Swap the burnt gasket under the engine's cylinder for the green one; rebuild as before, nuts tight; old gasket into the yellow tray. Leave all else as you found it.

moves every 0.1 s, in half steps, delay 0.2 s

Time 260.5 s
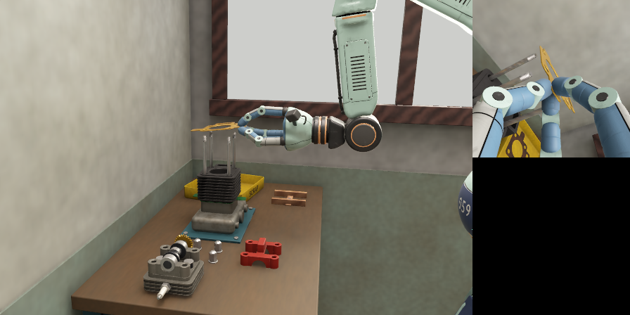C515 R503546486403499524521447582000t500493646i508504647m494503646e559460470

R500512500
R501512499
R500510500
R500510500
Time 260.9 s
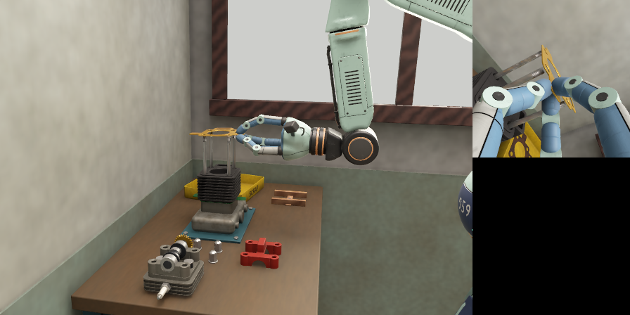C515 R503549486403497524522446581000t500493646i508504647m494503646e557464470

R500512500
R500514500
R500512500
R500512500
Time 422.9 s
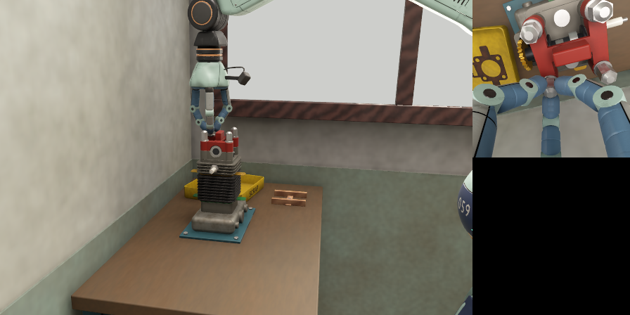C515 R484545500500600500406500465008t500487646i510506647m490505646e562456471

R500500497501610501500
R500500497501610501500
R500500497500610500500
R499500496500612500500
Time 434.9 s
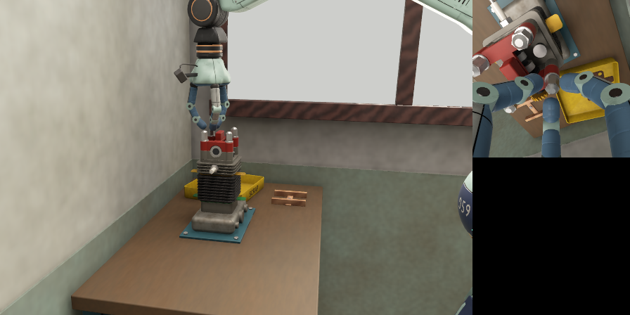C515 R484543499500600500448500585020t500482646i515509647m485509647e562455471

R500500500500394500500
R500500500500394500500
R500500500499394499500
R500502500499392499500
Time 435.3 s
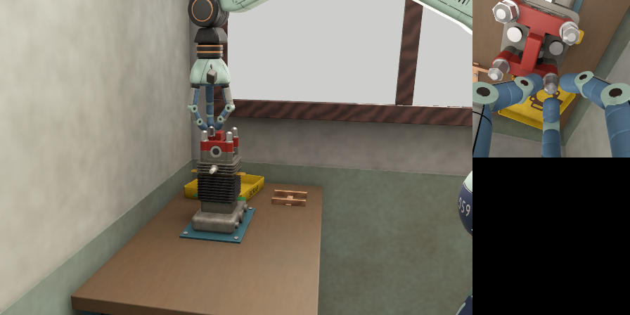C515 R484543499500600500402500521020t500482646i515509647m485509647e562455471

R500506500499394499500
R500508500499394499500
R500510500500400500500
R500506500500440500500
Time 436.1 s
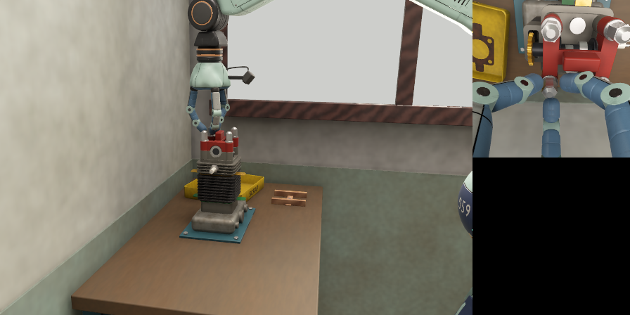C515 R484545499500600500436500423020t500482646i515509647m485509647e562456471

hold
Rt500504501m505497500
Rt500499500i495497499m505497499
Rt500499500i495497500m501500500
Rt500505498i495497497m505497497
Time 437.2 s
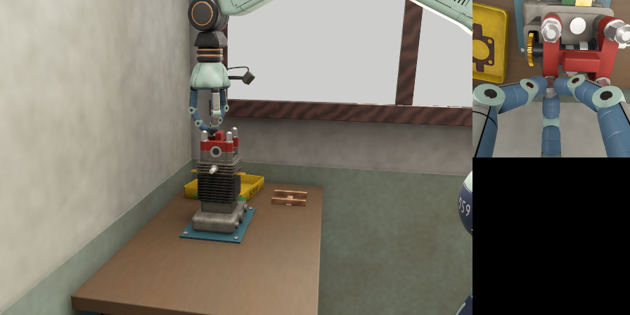C515 R484545499500600500434500425008t500487646i509506646m490506646e562456471

R500500500501594501500t500517490i480488485m521488485
R500500500501602501500t500519489i477487483m524487483
R500498500501604501500t500521488i475486481m526485481
R500498500500606500500m526485480
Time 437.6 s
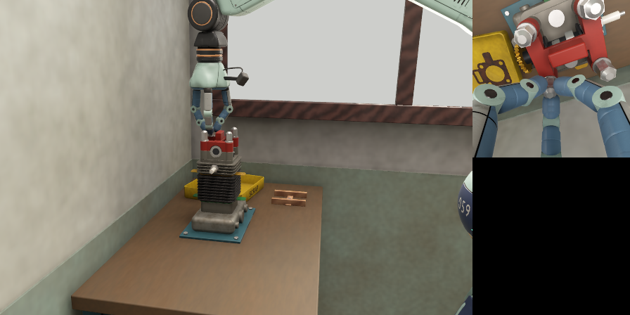C515 R484545499500600500404500472008t500487646i509506646m490506646e562456471

R500498497500608500500t500520488
R500498497501606501500
R501500499501608501500
R501498499501608501500
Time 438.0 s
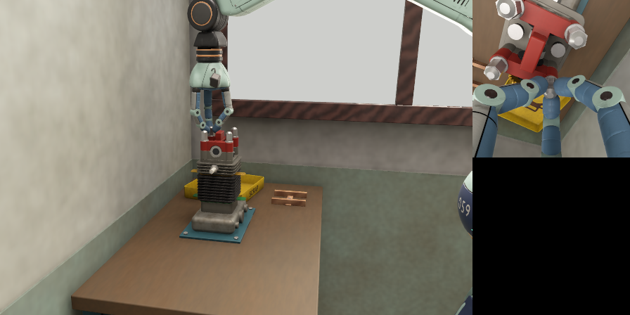C515 R484545500500600500413500550007t500488646i509506646m490506646e562456471

R500498497500606500500
R500498497500606500500
R500498497501598501500
R500500497501562501500
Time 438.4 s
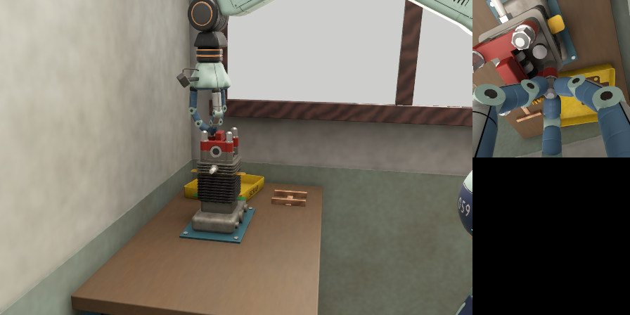C515 R484545500500600500476500597007t500488646i510505646m491508646e562456472

R499498499500522500500i473489481m522481481
R497498497
Ri471491481
Rt500515492i479491487m517486487
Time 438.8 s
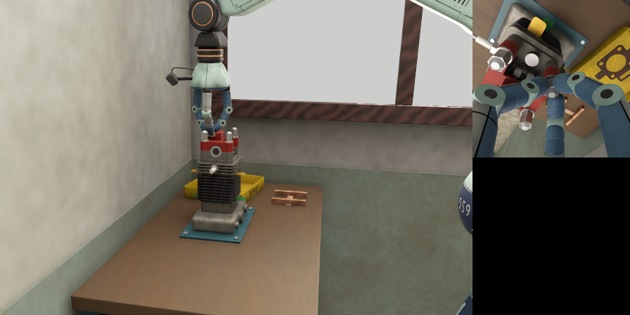C515 R484546500500600500514500599008t500488646i512504647m493509646e562456472

Rt500505497i492497496m506494496
Rt500499500i501500500m499500500
Rt500497500i502501500m497501500
R499500499t500496500i503502500m497501500
hold
Rt500499500i502501500m499500499
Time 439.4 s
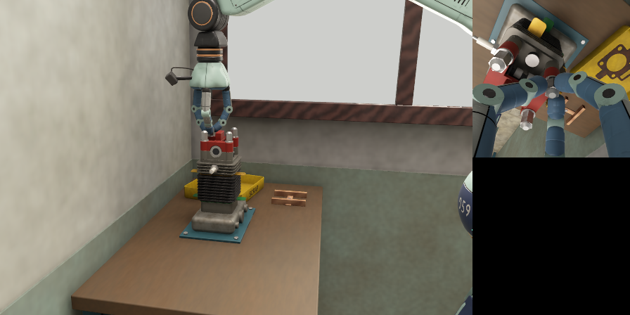C515 R484545499500600500514500599013t500486646i514505647m490512647e562456471

hold
hold
R500494500
R500488500
R500482500
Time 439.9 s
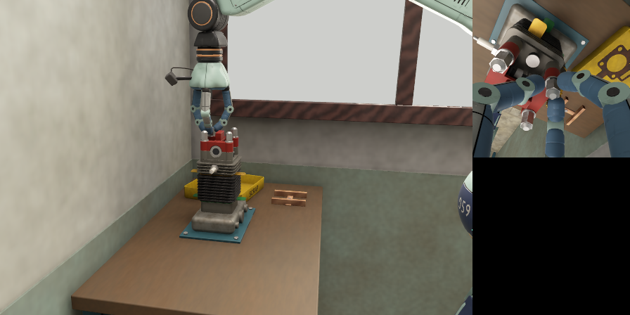C515 R484545499500600500514500599017t500484646i516506647m489512646e562456471

R500478500500494500500t500499501i501501500m498499501
R503474495500470500500i500502500m497498501
R508474488500440500500t500498501m496498501
R514482480500418500500m497498500
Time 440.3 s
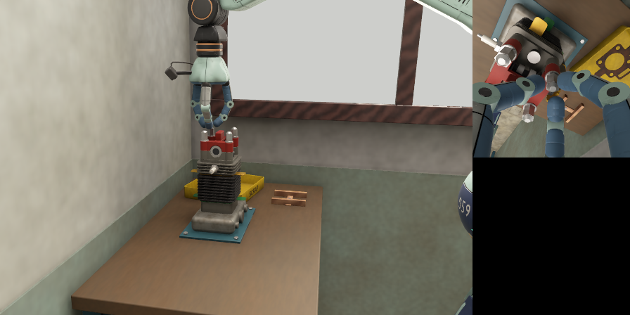C515 R484541499500600500509500600018t500484646i516507647m488512646e563454471

R518492476499408499500t500499500i500501500m498499500
R521498470499402499500m499499500
R521500470499400499500
R519500470499402499500
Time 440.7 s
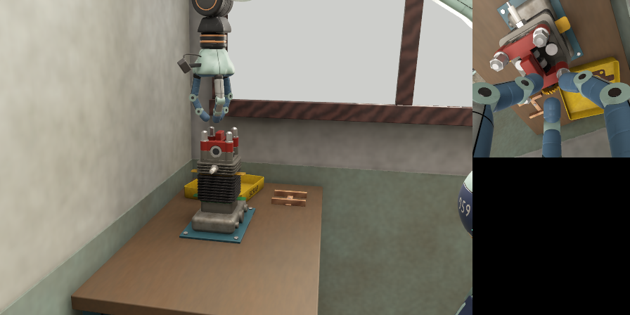C515 R487538494500600500448500586020t500482647i516508647m485509646e566447468

R520500469499400499500
R521500470499400499500
R520504471499404499500
R517518477499420499500
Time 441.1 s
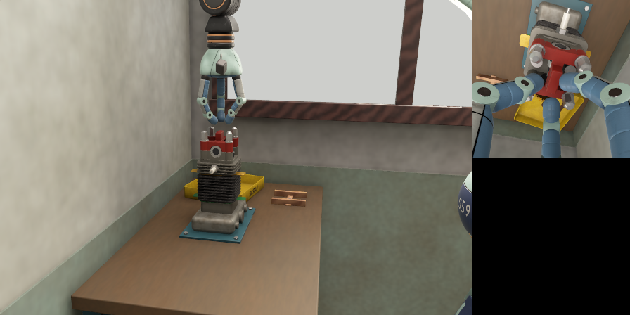C515 R492538488500600500404500527020t500482647i516509647m485509646e570442464

R511530485500440500500
R505532493500468500500
R501526499
R500516500
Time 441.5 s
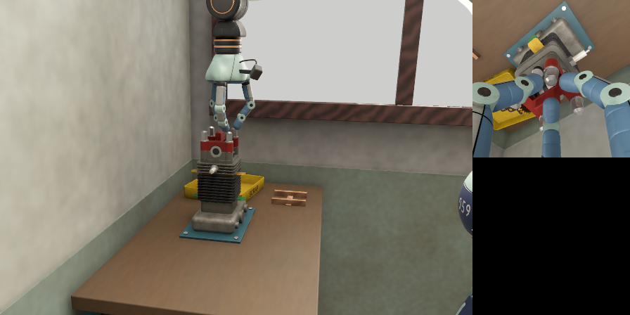C515 R495542483500600500403500474020t500482647i516509647m485509646e570441463

hold
R500504500
hold
Rt500505500i495497500m503499501
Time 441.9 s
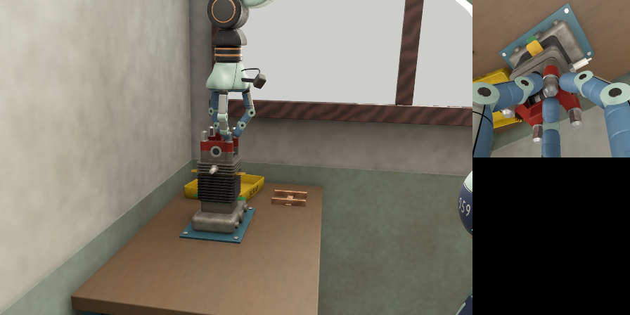C515 R495545483500600501404500473019t500482647i516509647m485508646e569442463

hold
Rt500505500i495497500m503499501
Rt500506499i494497499m504498500
Rt500506500i494497500m505497500
Rt500505500
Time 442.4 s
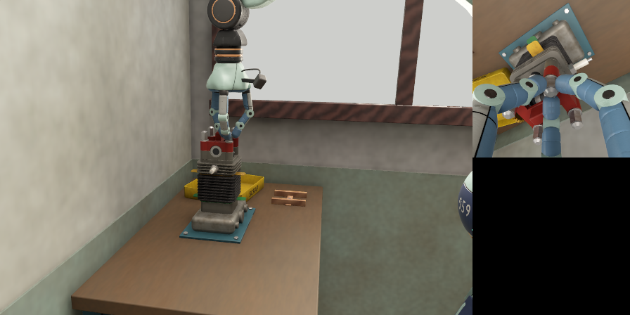C515 R495545483500600500404500473010t500488647i511506647m488507647e569442463

Rt500499500i500500499m505497500
Rt500509495i488493492m511494493
Rt500518489i478487483m521488484
Rt500520489i476487483m522487483
R500500500500502500500t500518490i478488485m520488485
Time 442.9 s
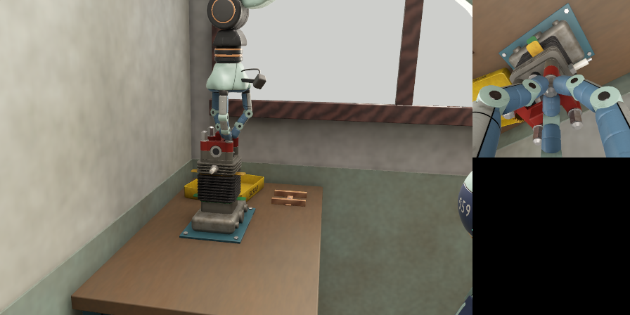C515 R495545483500600500404500473006t500489647i509505647m491506648e569442463

R500500500500518500500
R500500500500538500500
R500500500500566500500t500517490i479488485
R500500500501590501500i477488484m520486485
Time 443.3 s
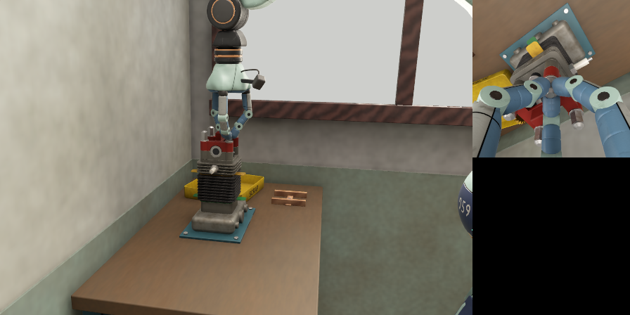C515 R495545483500600500402500483004t500490647i508504647m491506646e569442463

R499500499501602501500t500519489i474489482m520484484
R497500497500602500500t500521486i469490478m519480482
R497500497501604501500t500524485i465491476m519476480
R499500501501604501500t501524484i467493477m519473479
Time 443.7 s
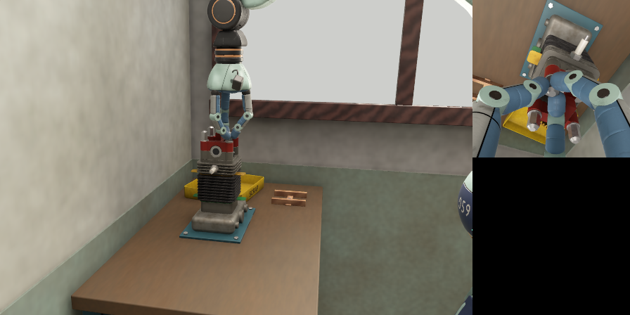C515 R495545483500600500412500548007t500489647i512500647m496511646e569442463

R500500503501606501500i469496480m517470479
R498498504501604501500i473495481m519476480
R497498503501602501500
R494500505501598501500t500522486m506480489
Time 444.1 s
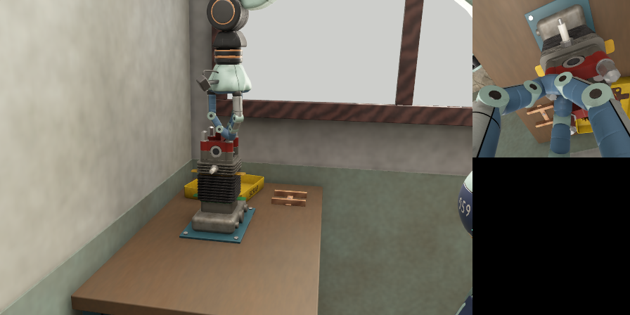C515 R495546483501600500472500596006t500491646i506492643m506513642e569442463

R494498505501562501500m503482492
R498498507501520501500
hold
Rt500501500i495511502m484495509
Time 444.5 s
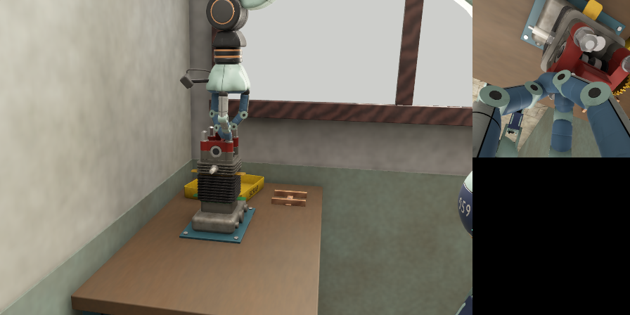C515 R495546482500600500527500596008t500492645i508490643m513507636e569442463

Rt500504498i490507498m490495506
Rt500500499i494509500m486497507
Rt500493500i502514502m478503508
Rt500487500i509518502m472507508
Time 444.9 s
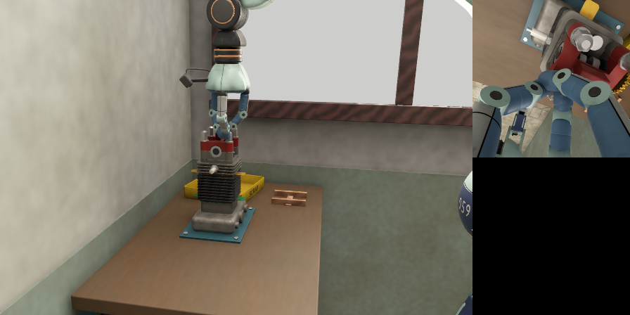C515 R494545483500600500528500596008t500491646i510490644m511506638e569442463

Ri510517502m470508508
Rt500492500i508511501m469507507
R503504497i506508502m482501504
Ri505508502m495499501
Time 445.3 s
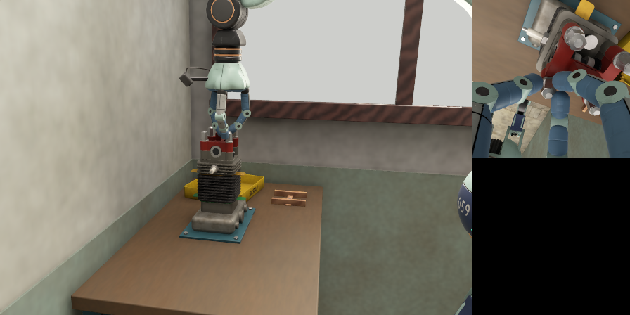C515 R495545484499600500528500596021t500479646i517505645m488512645e569442463

Ri505508502m502497500
R500498500
R499490501i507505503
R497482500i507503503
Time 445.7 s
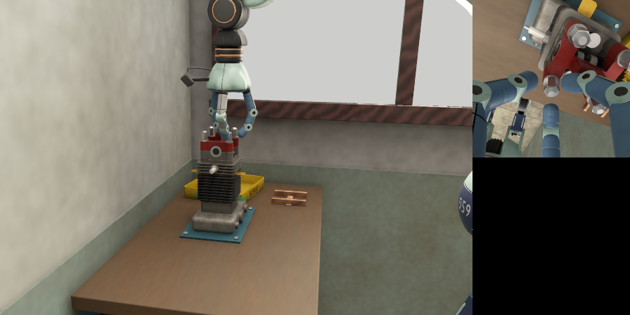C515 R495545483500600500528500596030t500477646i516511645m478512647e569442463

R497474500i508502503m501500500
R501460499500492500500i502498500
R509450498500478500500i498497499
R516450494499446499500
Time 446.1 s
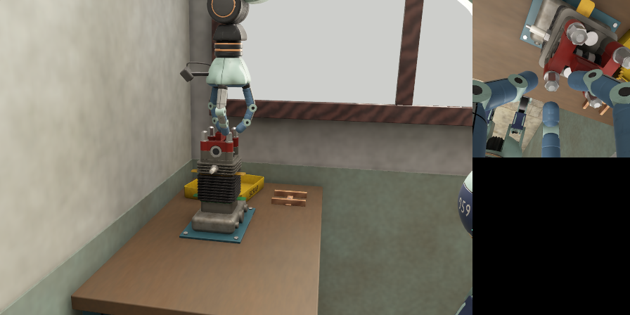C515 R495541483500600500527500596034t500477646i523515648m480511646e571440462

R522456488499416499500i498498499
R528464486500402500500
R535470482499398499500i499499500
R541476480500396497500
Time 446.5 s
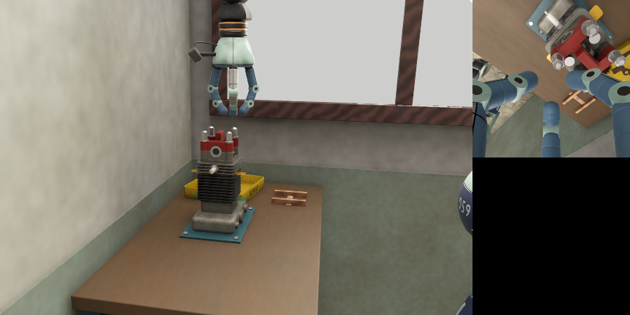C515 R498531482500600500489500599031t500477646i521512647m480511646e576435461

R539480481499402499500
R535484482499414499500
R528488486499434499500
R515494492499460499500
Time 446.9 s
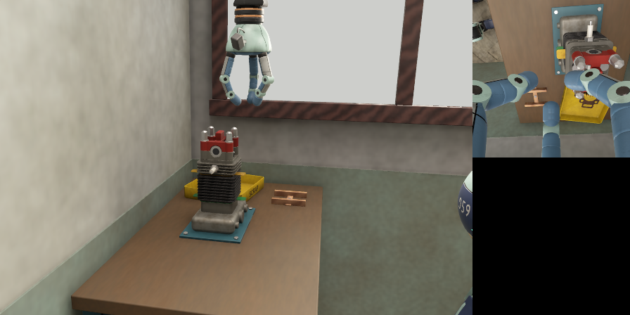C515 R507525477500600500418500557030t500477646i520512647m480512646e585426457

hold
R500500500
R500500500
R500500497500498500500t500494500i506503500m494503500
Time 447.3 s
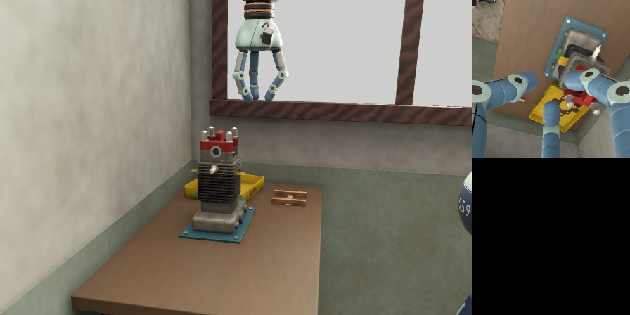C515 R510524476500600500407500536030t500477646i520512647m480511646e587425457

R502498487500488500500t500482500i516509500m484509500
R501494475500476500500t500471500i526515500m474515500
R502492469500470500500t500472500i525515500m474515500
R500492467500468500500t500481500
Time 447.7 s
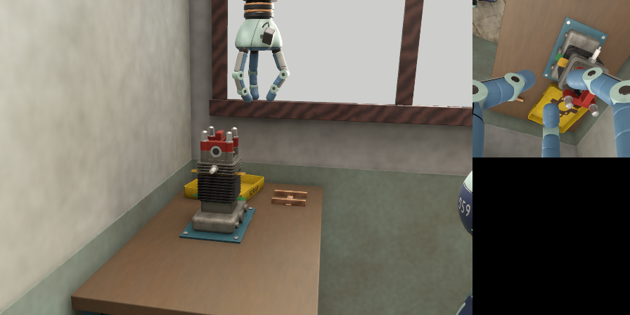C515 R510523474500600500405500530050t500466646i528516647m472516647e588424456

R502492469500470500500i509505499
R502494472500472500500
R501496483500484500500
hold
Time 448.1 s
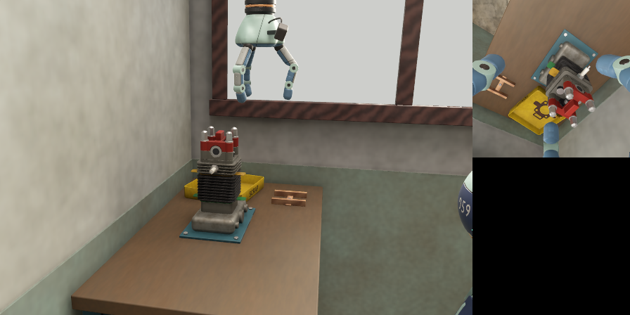C515 R510522467500600500400500507099t500442647i549529647m450529647e589423453

hold
hold
hold
hold
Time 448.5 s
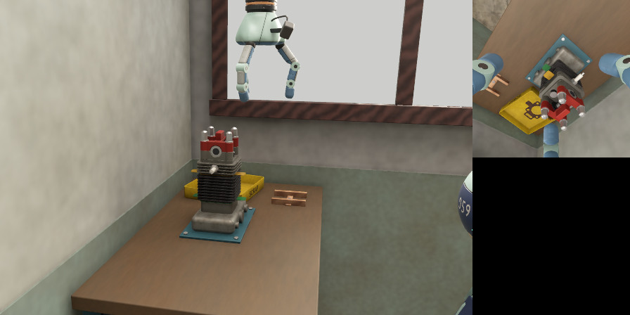C515 R511521465500600500400500502100t500442647i550529646m450529647e589423453

hold
hold
hold
hold
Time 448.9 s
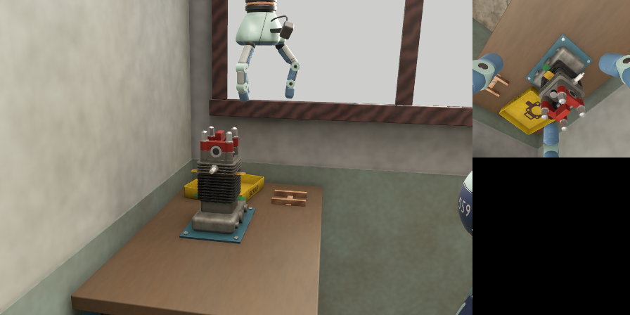C515 R511521465500600500400500502100t500442647i550529646m450529647e589423453

hold
hold
hold
hold
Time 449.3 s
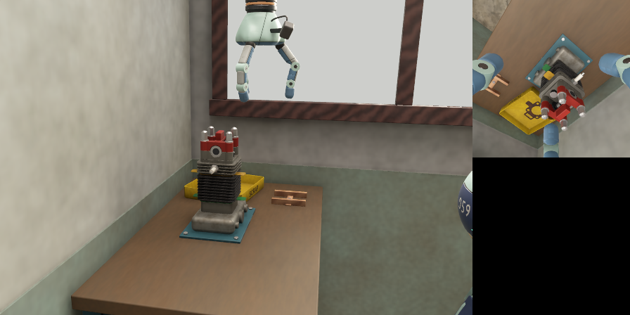C515 R511521465500600500400500502100t500442647i550529646m450529647e589423453

done
